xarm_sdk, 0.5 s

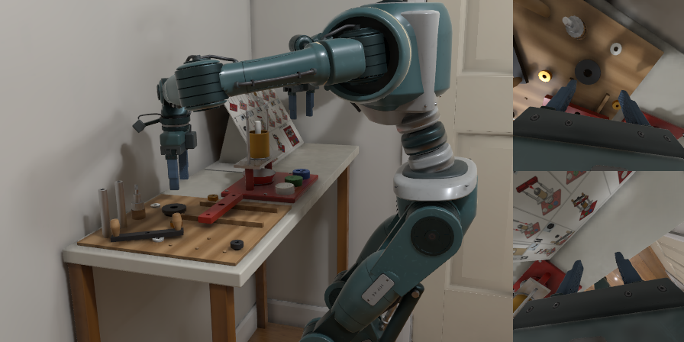R 348 -370 152, 0 0 -100, -48 -88 0, 59. L 484 184 84, 0 0 -100, 23 -97 0, 77. Base. Camera -170 1353 455, 35 -90 -26, -93 -36 -3
right.set_servo_cartesian([348.4, -369.9, 152.1, -179.9, -0.2, -28.7])
right.set_gripper_position(457)
left.set_servo_cartesian([483.8, 183.8, 83.8, 179.7, 0.0, 13.4])
left.set_gripper_position(598)
base.move(0.0, 0.0, 0.0)

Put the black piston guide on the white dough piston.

right.set_servo_cartesian([348.2, -369.9, 151.9, -179.9, -0.2, -28.7])
left.set_servo_cartesian([487.1, 211.6, 57.1, 180.2, -0.1, 12.0])
base.move(0.0, 0.1, 0.0)
